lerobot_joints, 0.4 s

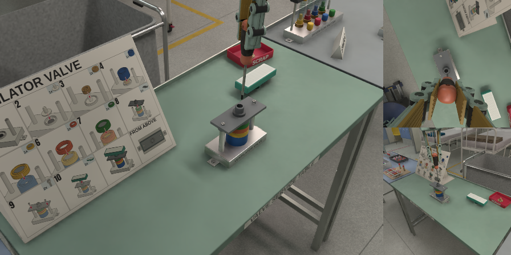R joints -28 41 70 0 69 -32, 838 427 321, 0 0 -100, 87 -49 0, 31. Torso joints 156. Camera 379 1066 736, 53 -54 -66, -71 -70 0
{"j1.pos": -27.9, "j2.pos": 40.8, "j3.pos": 70.4, "j4.pos": -0.1, "j5.pos": 68.7, "j6.pos": -32.5, "grip.pos": 17, "t1.pos": 156.5}

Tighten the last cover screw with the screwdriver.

{"j1.pos": -26.8, "j2.pos": 40.0, "j3.pos": 72.1, "j4.pos": -0.1, "j5.pos": 68.0, "j6.pos": -71.6, "grip.pos": 0, "t1.pos": 156.5}
